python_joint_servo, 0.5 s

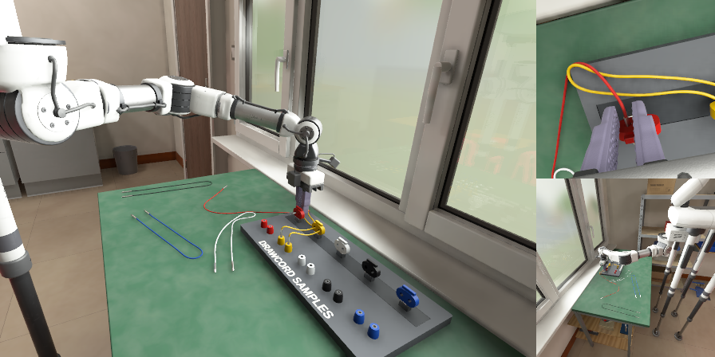R joints -43 90 101 88 -90 -79 -44, 802 -4 55, 0 0 -100, -1 -100 0, 15. Torso joints 655. Base. Camera 323 -628 452, 47 80 -37, 87 -49 3
arm.servo_j([-0.748, 1.562, 1.770, 1.528, -1.572, -1.375, -0.770])
arm.gripper.move(0.015)
torso.move(0.655)
base.move(0.000, 0.000, 0.000)

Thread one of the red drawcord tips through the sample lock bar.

arm.servo_j([-0.766, 1.590, 1.735, 1.567, -1.593, -1.410, -0.786])
arm.gripper.move(0.014)
